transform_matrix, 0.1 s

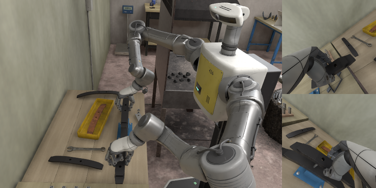R 466 -229 177, 0 0 -100, 98 -17 0, 31, tips 15 26 134, 25 73 135, 7 73 135, -11 73 131. L 545 193 213, 0 0 -100, -98 18 0, 31, tips 14 -25 134, 26 -72 135, 6 -72 135, -11 -46 60. Base. Camera 623 850 939, -19 -83 -52, -98 19 5
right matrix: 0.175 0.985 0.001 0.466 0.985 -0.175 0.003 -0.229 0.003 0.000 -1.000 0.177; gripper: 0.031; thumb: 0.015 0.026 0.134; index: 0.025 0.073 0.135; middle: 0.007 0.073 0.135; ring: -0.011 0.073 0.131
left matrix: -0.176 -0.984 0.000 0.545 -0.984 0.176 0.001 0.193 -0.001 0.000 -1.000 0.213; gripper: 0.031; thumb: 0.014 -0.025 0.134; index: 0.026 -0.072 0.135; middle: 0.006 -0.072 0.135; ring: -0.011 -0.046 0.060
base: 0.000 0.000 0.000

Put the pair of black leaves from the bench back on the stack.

right matrix: 0.175 0.985 0.001 0.466 0.985 -0.175 0.002 -0.228 0.002 0.001 -1.000 0.175; gripper: 0.016; thumb: 0.019 0.069 0.116; index: 0.023 0.049 0.126; middle: 0.006 0.061 0.130; ring: -0.011 0.066 0.129
left matrix: -0.177 -0.984 0.000 0.544 -0.984 0.177 0.001 0.192 -0.001 0.000 -1.000 0.215; gripper: 0.016; thumb: 0.007 -0.068 0.116; index: 0.023 -0.051 0.128; middle: 0.006 -0.052 0.126; ring: -0.011 -0.047 0.061
